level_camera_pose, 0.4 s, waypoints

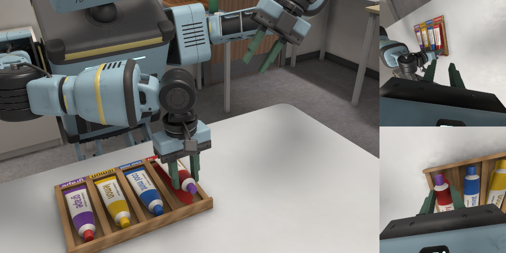R -33 496 606, 2 100 -3, -89 0 -45, 36. L 127 283 723, -53 81 -24, 84 54 -3, 31. Base. Camera 553, -2 51 86, 100 5 0
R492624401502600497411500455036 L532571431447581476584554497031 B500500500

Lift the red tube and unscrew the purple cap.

R498612404512597477419496441030
